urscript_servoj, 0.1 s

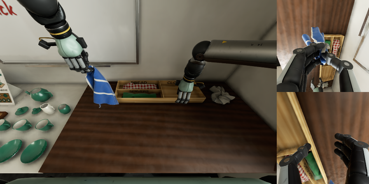R joints 120 43 -123 103 -74 19 -25, 534 -270 154, 0 1 -100, -99 16 0, 60, tips 0 -40 145, 23 38 146, 0 38 147, -23 37 147. L joints 154 40 -123 110 -79 34 -27, 505 235 393, 26 -1 -97, 97 -1 26, 1, tips 0 5 142, 23 -4 144, 0 -13 147, -23 -5 144. Torso joints 687. Base. Head 0 46. Camera 135 0 615, 69 0 -72, 0 -100 0
servoj([2.1006, 0.7500, -2.1449, 1.7949, -1.2861, 0.3305, -0.4323]) # right
rq_move(133) # right
set_thumb([0.000, -0.040, 0.145]) # right
set_index([0.023, 0.038, 0.146]) # right
set_middle([0.000, 0.038, 0.147]) # right
set_ring([-0.023, 0.037, 0.147]) # right
servoj([2.6839, 0.6960, -2.1382, 1.9191, -1.3803, 0.5989, -0.4795]) # left
rq_move(253) # left
set_thumb([0.000, 0.005, 0.142]) # left
set_index([0.023, -0.004, 0.144]) # left
set_middle([0.000, -0.013, 0.147]) # left
set_ring([-0.023, -0.005, 0.144]) # left
set_torso([0.687])
set_base([0.000, 0.000, 0.0000])
set_head([0.0003, 0.7994])

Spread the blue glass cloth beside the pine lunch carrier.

rq_move(134) # right
set_thumb([0.000, -0.041, 0.145]) # right
rq_move(255) # left
set_thumb([0.000, -0.003, 0.138]) # left
set_index([0.023, -0.003, 0.143]) # left
set_middle([0.000, -0.003, 0.144]) # left
set_ring([-0.023, -0.003, 0.143]) # left
set_base([0.000, 0.000, -0.0001])
